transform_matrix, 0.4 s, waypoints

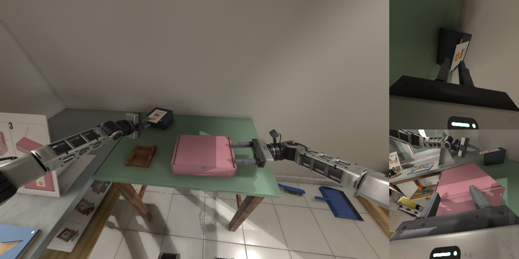R 471 -141 82, -1 99 -13, 100 1 0, 70. L 643 288 88, 86 -27 -44, 42 -13 90, 22. Base. Head 4 41. Camera 123 6 505, 75 5 -66, 7 -100 0
right matrix: -0.003 1.000 -0.006 0.471 0.131 0.007 0.991 -0.141 0.991 0.002 -0.131 0.082; gripper: 0.070
left matrix: 0.298 0.415 0.859 0.643 0.954 -0.132 -0.268 0.288 0.002 0.900 -0.436 0.088; gripper: 0.022
base: 0.000 0.000 0.000
head: 0.069 0.719

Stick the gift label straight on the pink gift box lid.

right matrix: 0.000 1.000 -0.010 0.469 0.163 0.010 0.987 -0.142 0.987 -0.001 -0.163 0.073
left matrix: 0.295 0.417 0.860 0.664 0.956 -0.125 -0.267 0.282 -0.004 0.900 -0.436 0.083
